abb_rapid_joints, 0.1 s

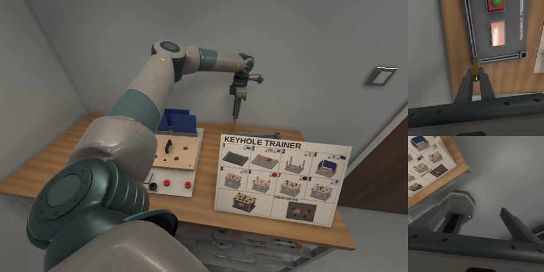R joints 131 47 -99 115 -56 98 -112, 466 -234 415, 0 0 -100, 0 -100 0, 128. L joints 105 46 -118 65 -73 79 -29, 714 472 156, 0 0 -100, -69 -72 1, 15. Torso joints 744. Base. Head 47 41. Camera 113 63 628, 51 56 -66, 74 -68 0
T_ROB_R: MoveAbsJ [130.9,47.2,-99.0,114.9,-56.1,97.5,-112.1], vmax, fine, tool0;
T_ROB_R: g_MoveTo 128.0;
T_ROB_L: MoveAbsJ [104.5,46.1,-118.0,65.3,-73.1,78.6,-28.7], vmax, fine, tool0;
T_ROB_L: g_MoveTo 15.2;
Set_torso [744.4];
Set_base [0.0,0.0,0.0];
Set_head [47.4,41.0];

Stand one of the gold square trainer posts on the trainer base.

T_ROB_L: MoveAbsJ [103.5,46.2,-118.0,65.4,-73.4,77.6,-28.6], vmax, fine, tool0;
T_ROB_L: g_MoveTo 0.0;
Set_base [0.1,0.0,0.0];
